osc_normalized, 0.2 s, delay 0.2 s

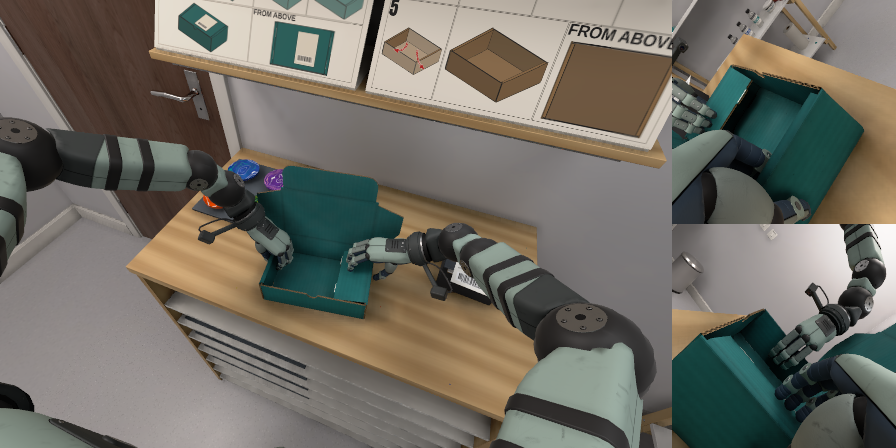R 541 -57 55, -7 38 -92, -16 91 38, 47, tips 13 11 104, 17 70 105, 3 71 106, -10 68 102. L 503 139 31, 0 4 -100, 3 100 4, 3, tips 12 -32 104, 17 -49 105, 3 -47 104, -11 -44 102. Base. Camera 153 -125 645, 62 22 -75, 36 -93 2

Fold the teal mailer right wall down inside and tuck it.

[0.001, 0.000, 0.010, -0.202, -0.027, -0.002, 0.09, 0.001, 0.022, 0.000, 0.000, -0.013, 0.000, 0.000, -0.013, 0.000, 0.000, 0.000, 0.000, 0.000, 0.000, 0.000, 0.000, 0.000, 0.000, 1.00, 0.000, 0.000, 0.000, 0.000, 0.000, 0.000, 0.000, 0.000, 0.000, 0.000, 0.000, 0.000, 0.000, 0.000, 0.000]
